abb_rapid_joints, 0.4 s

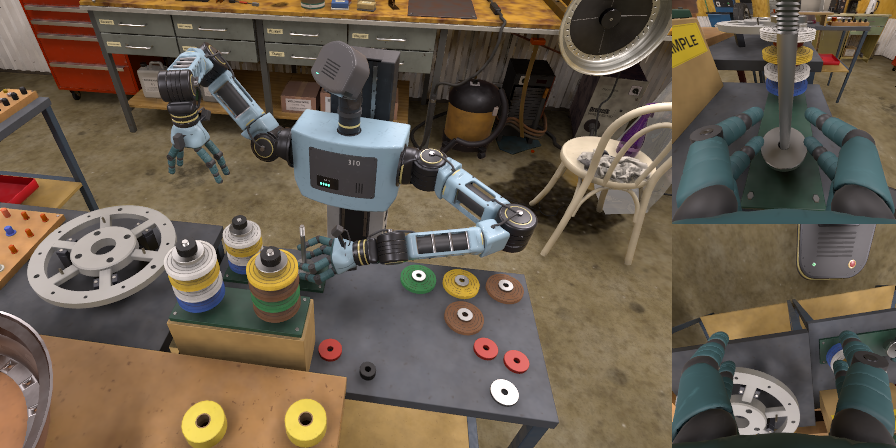R joints 13 137 16 108 -36 99 114, 329 -315 985, 0 0 -100, 0 100 0, 112, tips 19 -66 131, 19 66 131, -19 66 131, -19 -66 131. L joints 83 61 -85 126 -57 23 -129, 421 -9 842, 17 -94 -31, -98 -18 0, 42, tips 19 29 131, 19 -29 131, -19 -30 131, -19 31 131. Torso joints 440. Base. Camera 1088 273 1610, -71 -21 -67, -29 96 1
T_ROB_R: MoveAbsJ [13.3,136.5,15.6,107.9,-36.2,99.5,113.8], vmax, fine, tool0;
T_ROB_R: g_MoveTo 111.7;
T_ROB_R: Set_thumb [18.6,-65.8,131.2];
T_ROB_R: Set_index [18.6,65.7,131.2];
T_ROB_R: Set_middle [-18.6,65.7,131.2];
T_ROB_R: Set_ring [-18.6,-65.7,131.2];
T_ROB_L: MoveAbsJ [82.5,60.8,-85.5,125.9,-57.1,23.3,-129.5], vmax, fine, tool0;
T_ROB_L: g_MoveTo 42.3;
T_ROB_L: Set_thumb [18.6,29.1,131.3];
T_ROB_L: Set_index [18.6,-29.3,131.1];
T_ROB_L: Set_middle [-18.6,-30.4,131.2];
T_ROB_L: Set_ring [-18.6,30.7,131.2];
Set_torso [439.9];
Set_base [0.0,0.0,0.0];

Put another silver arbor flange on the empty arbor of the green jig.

T_ROB_L: MoveAbsJ [81.7,60.8,-85.6,125.8,-57.2,23.1,-130.2], vmax, fine, tool0;
T_ROB_L: g_MoveTo 64.0;
T_ROB_L: Set_thumb [18.6,40.0,131.3];
T_ROB_L: Set_index [18.6,-40.3,131.1];
T_ROB_L: Set_middle [-18.6,-26.0,129.4];
T_ROB_L: Set_ring [-18.6,25.0,129.5];
